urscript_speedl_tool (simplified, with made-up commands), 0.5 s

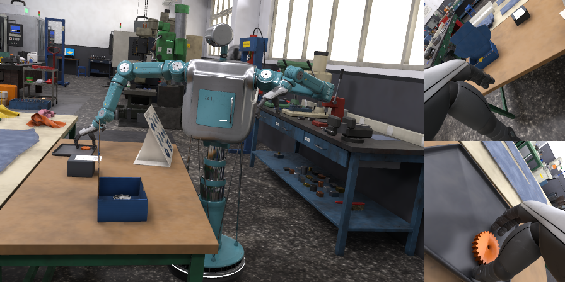R -669 558 2249, -5 99 16, -99 -3 -10, 69, tips 15 5 124, 21 89 125, 4 89 125. L 277 234 1821, 0 100 0, 89 0 45, 96, tips 15 12 123, 21 -104 125, 4 -106 125. Base. Camera 577, 2 20 98, 100 -9 0

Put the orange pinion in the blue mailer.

right: speedl(in_tool([0.000, 0.001, 0.002, 0.00, 0.00, 0.00]), a=5)
right: rq_move(125)
right: set_thumb([-0.001, 0.025, 0.000])
right: set_index([0.000, -0.022, 0.000])
right: set_middle([0.000, -0.020, 0.000])
left: speedl(in_tool([0.000, 0.000, 0.000, 0.00, 0.00, 0.00]), a=5)
left: rq_move(0)
left: set_thumb([0.000, 0.000, 0.000])
left: set_index([0.000, 0.000, 0.000])
left: set_middle([0.000, 0.000, 0.000])
set_base([0.000, 0.000, 0.000])
